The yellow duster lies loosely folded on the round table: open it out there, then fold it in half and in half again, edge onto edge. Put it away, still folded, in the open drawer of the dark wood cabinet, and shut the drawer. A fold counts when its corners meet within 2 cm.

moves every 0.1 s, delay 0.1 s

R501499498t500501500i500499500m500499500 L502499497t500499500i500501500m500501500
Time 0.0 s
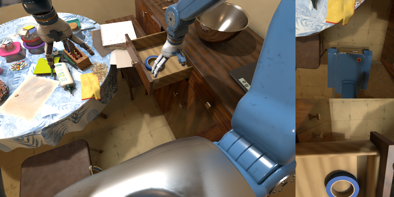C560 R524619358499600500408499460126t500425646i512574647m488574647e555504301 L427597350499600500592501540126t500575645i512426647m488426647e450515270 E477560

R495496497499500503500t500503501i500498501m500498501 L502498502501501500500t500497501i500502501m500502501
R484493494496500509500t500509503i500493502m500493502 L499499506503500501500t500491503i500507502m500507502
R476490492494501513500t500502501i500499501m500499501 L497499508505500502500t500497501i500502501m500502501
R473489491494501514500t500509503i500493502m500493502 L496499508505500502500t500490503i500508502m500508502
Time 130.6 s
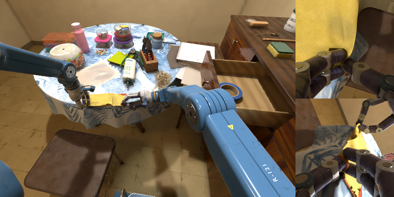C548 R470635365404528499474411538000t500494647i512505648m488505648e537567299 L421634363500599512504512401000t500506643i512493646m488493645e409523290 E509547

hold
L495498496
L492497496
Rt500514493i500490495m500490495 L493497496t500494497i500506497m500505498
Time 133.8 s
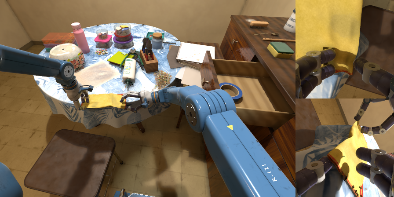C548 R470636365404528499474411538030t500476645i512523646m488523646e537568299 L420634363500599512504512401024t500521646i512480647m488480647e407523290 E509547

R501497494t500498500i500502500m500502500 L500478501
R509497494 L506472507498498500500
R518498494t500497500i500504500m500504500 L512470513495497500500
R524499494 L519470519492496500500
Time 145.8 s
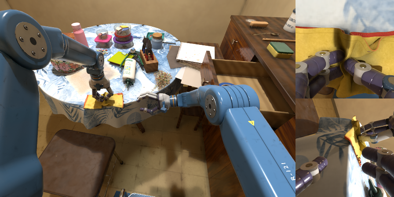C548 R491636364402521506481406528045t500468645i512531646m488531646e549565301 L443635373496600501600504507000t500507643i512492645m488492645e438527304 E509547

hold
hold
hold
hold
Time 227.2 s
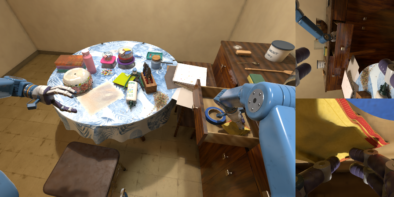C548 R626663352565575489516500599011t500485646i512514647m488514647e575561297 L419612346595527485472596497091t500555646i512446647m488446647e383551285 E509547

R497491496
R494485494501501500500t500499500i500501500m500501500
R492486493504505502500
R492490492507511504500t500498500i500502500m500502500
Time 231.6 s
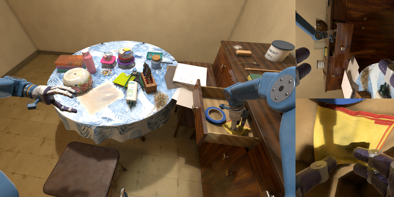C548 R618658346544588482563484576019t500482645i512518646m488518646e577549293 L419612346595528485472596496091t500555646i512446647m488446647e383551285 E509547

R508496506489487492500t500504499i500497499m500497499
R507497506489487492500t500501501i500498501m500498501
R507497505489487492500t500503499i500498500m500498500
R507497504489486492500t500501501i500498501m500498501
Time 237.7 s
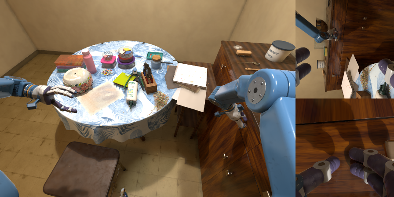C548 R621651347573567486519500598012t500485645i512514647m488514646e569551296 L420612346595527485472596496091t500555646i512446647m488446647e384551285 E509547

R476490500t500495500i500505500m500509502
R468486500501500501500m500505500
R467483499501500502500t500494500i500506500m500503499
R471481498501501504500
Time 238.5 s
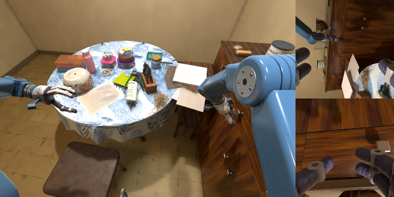C548 R600639347566574486521500598030t500476645i512523647m488523646e554537292 L419612346595528485472596497091t500555646i512446647m488446647e383551285 E509547

R476478496501502507500t500495500i500505500m500505500
R476478496501502508500m500504500
R479480496501502507500
R487486497501501505500
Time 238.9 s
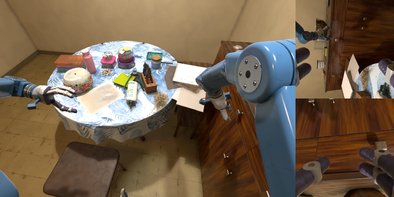C548 R590631346557581486524500597040t500471645i512528647m488528647e549529287 L420612346595527485472596497091t500555646i512446647m488446647e383551285 E509547

R495494498
hold
hold
hold
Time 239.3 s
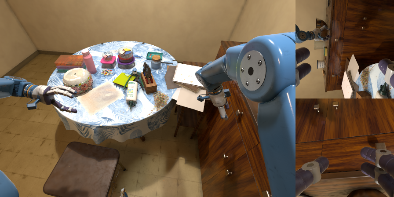C548 R588628346555582486524500597041t500470645i512529647m488529647e549528286 L419612346595527485472596497091t500555646i512446647m488446647e383551285 E509547

hold
hold
hold
R499499498
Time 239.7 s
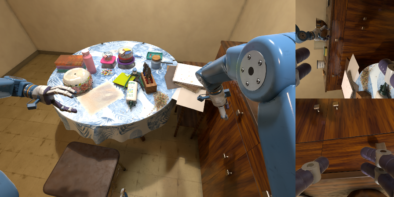C548 R588628346555582486524500597042t500470645i512529647m488529647e549528286 L419612346595527485472596497091t500555646i512446647m488446647e383551285 E509547

hold
hold
hold
hold
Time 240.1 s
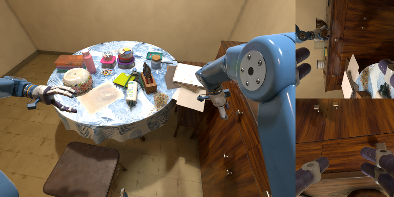C548 R588628346555582486524500597042t500470645i512529647m488529647e549528286 L419612346595527485472596497091t500555646i512446647m488446647e383551285 E509547

hold
hold
hold
hold
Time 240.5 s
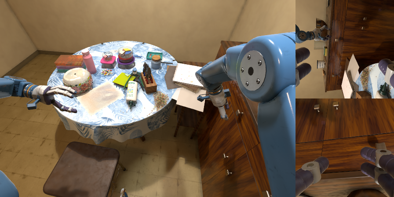C548 R588628346555582486524500597042t500470645i512529647m488529647e549528286 L419612346595527485472596497091t500555646i512446647m488446647e383551285 E509547

done
